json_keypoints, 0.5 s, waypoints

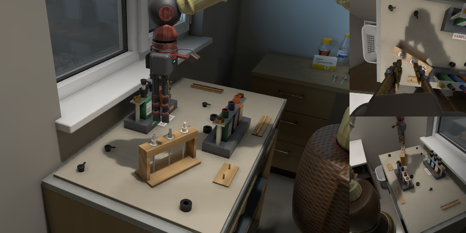R 406 530 225, 0 -1 -100, 54 -84 1, 36. Base. Camera -242 1075 655, 66 -59 -47, -66 -75 3
{"arm": {"points": [405.5, 532.0, 345.2, 390.2, 554.0, 224.9, 420.8, 506.5, 225.6]}, "base": [0.0, 0.0, 0.000]}

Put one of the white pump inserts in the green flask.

{"arm": {"points": [407.3, 563.9, 326.8, 392.7, 587.5, 206.7, 423.1, 539.9, 206.9]}}
